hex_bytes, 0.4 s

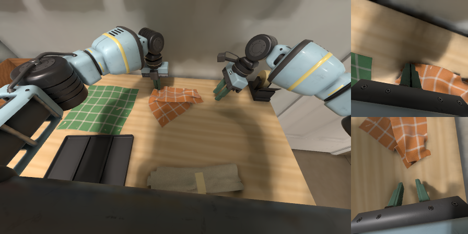R 180 382 386, -38 93 0, 1 0 100, 32. L -86 414 467, 0 100 -1, 100 0 -3, 2. Base. Head 5 55. Camera 432, 0 82 57, 100 0 0

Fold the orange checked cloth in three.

8787E486583076577DDAF800800800800800800FFF800800800800800
